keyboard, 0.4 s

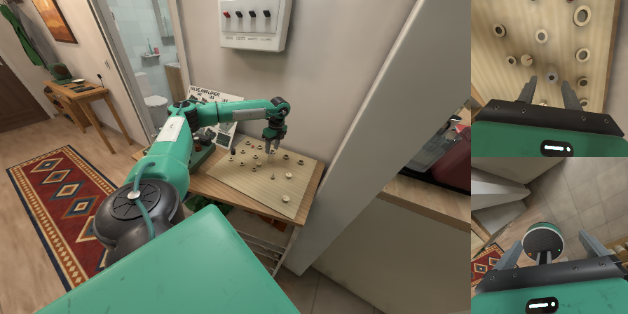R 505 315 73, 0 100 0, 62 0 -79, 110. L 177 465 614, 1 100 0, 82 0 57, 48. Base. Head 52 40. Camera 566, 0 64 76, 100 0 0

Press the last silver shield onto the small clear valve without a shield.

L> d2 f14 w4
